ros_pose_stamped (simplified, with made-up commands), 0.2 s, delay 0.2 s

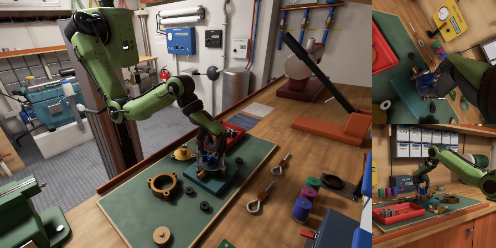R 625 -279 992, 1 -28 -96, 100 4 0, 18, tips 15 24 124, 16 70 125, 7 44 66, -10 42 59. Camera 772 -700 1347, -41 77 -48, 90 44 -6
pose: {position: {x: 0.6246, y: -0.2792, z: 0.9924}, orientation: {x: 0.684, y: 0.715, z: -0.099, w: 0.103}}
gripper: {position: 0.0178}
thumb: {thumb_x: 0.0151, thumb_y: 0.0243, thumb_z: 0.1239}
index: {index_x: 0.0159, index_y: 0.0703, index_z: 0.1255}
middle: {middle_x: 0.0067, middle_y: 0.0439, middle_z: 0.0659}
ring: {ring_x: -0.0101, ring_y: 0.0415, ring_z: 0.0586}

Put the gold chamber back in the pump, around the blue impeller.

pose: {position: {x: 0.6247, y: -0.2794, z: 1.0147}, orientation: {x: 0.684, y: 0.715, z: -0.099, w: 0.104}}
gripper: {position: 0.0196}
thumb: {thumb_x: 0.0152, thumb_y: 0.0233, thumb_z: 0.1243}
index: {index_x: 0.0150, index_y: 0.0709, index_z: 0.1255}
middle: {middle_x: 0.0067, middle_y: 0.0437, middle_z: 0.0732}
ring: {ring_x: -0.0101, ring_y: 0.0401, ring_z: 0.0654}
